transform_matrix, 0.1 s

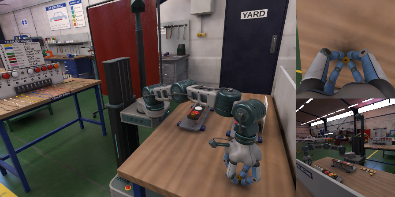R 649 -384 21, 0 0 -100, 51 86 0, 19, tips 0 -19 156, 19 0 157, 0 19 156, -19 0 157. Base. Camera 625 -943 524, -48 81 -35, 87 48 -7
matrix: -0.860 0.510 -0.003 0.649 0.510 0.860 0.001 -0.384 0.003 -0.001 -1.000 0.021; gripper: 0.019; thumb: 0.000 -0.019 0.156; index: 0.019 0.000 0.157; middle: 0.000 0.019 0.156; ring: -0.019 0.000 0.157
base: 0.000 0.000 0.000

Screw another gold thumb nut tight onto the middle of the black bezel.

matrix: -0.865 0.502 -0.003 0.643 0.502 0.865 0.001 -0.373 0.004 -0.001 -1.000 0.031; gripper: 0.004; thumb: 0.000 -0.007 0.150; index: -0.002 0.000 0.145; middle: 0.000 -0.001 0.146; ring: 0.001 0.000 0.146
